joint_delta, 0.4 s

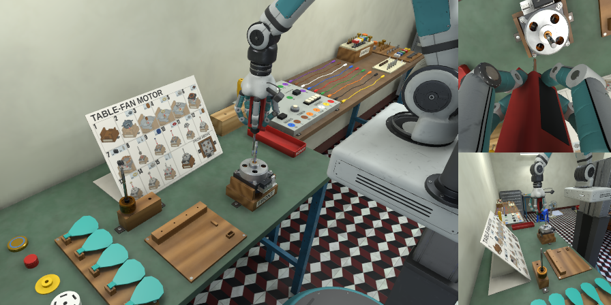R joints -9 17 125 0 37 -7, 474 71 241, 0 0 -100, 96 28 0, 41, tips 0 -27 147, 25 -9 146, 16 22 146, -18 25 146, -27 -9 146. Torso joints 798. Base. Camera -83 823 761, 54 -62 -57, -73 -68 4

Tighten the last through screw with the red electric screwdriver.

R498508503499488503485t500531480i460512468m482466474r517468478l540502473 B500500500
